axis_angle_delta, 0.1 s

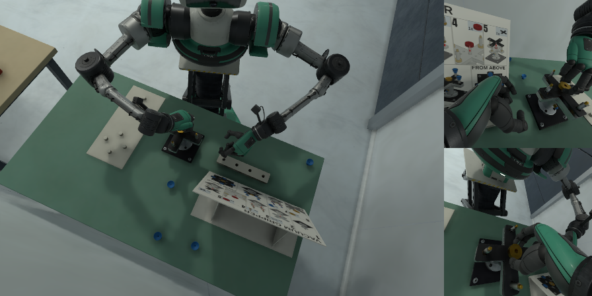R 425 -81 153, 0 0 -100, -71 70 0, 31, tips 14 24 124, 24 70 125, 6 70 125, -10 40 65, -21 39 59. L 459 81 126, -24 -73 -64, -95 32 0, 24, tips 16 -20 107, 17 -74 107, 7 -44 74, -9 -40 66, -21 -39 59. Base. Camera 839 39 1004, -38 5 -92, -6 100 8

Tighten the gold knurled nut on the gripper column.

right position: 0.0 0.0 0.0; rotation: -0.56 0.12 -0.82 0.2; gripper: 1.5; thumb: 0.2 1.1 -0.2; index: -0.1 -0.5 -0.1; middle: 0.0 -0.6 -0.1; ring: 0.0 0.0 -0.3; little: 0.1 0.0 -0.2
left position: 0.0 0.0 0.0; thumb: 0.1 0.1 0.0; middle: 0.0 0.0 0.0; ring: 0.0 0.0 -0.1; little: 0.0 0.0 0.0
base: 0.0 0.0 0.0
